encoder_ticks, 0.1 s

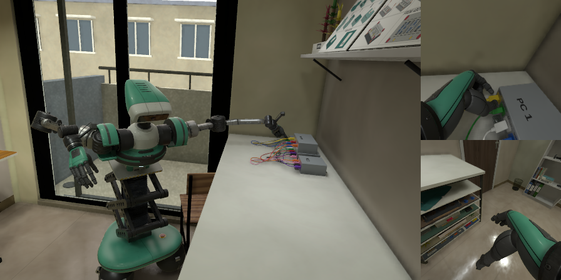R joints 85 131 -46 138 117 -48 44, 416 -337 65, 15 44 -88, 94 -34 -1, 96, tips 15 -12 123, 21 106 124, 4 106 125, -13 107 122, -28 104 102. L joints 41 97 -20 42 -129 58 -64, 335 962 45, 48 53 -70, 76 -65 2, 7, tips 14 -32 124, 16 -63 125, 7 -45 63, -10 -43 56, -22 -42 51. Torso joints 86. Base. Camera 1542 -587 568, -77 57 -29, 58 81 5
3014,3544,1525,3621,3381,1503,2550,96,15,-12,123,21,106,124,4,106,125,-13,107,122,-28,104,102,2515,3154,1819,2526,583,2708,1325,7,14,-32,124,16,-63,125,7,-45,63,-10,-43,56,-22,-42,51,86,0,0,2048

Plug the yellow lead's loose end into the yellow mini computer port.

3016,3545,1522,3621,3382,1503,2548,96,15,-12,123,21,106,124,4,106,125,-13,107,122,-28,104,102,2582,3213,1716,2567,656,2704,1305,9,14,-30,124,15,-63,125,7,-44,66,-10,-41,58,-22,-41,53,86,0,0,2048
